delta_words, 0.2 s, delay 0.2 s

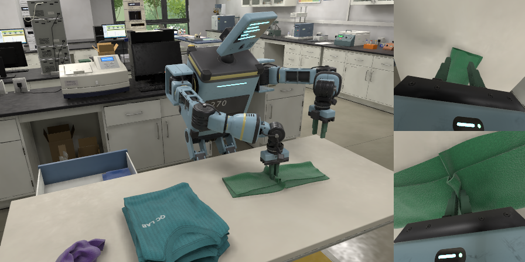R 314 698 1184, 2 100 0, -97 2 -26, 8. L 533 549 1295, 0 100 1, 39 1 -92, 40. Base. Camera 1516, -1 37 93, 100 3 0

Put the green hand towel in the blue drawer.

R left 2 up 8 tipaway 0 close 3 L left 4 away 3 tipnear 1 ccw 2 tipleft 1 B500500500
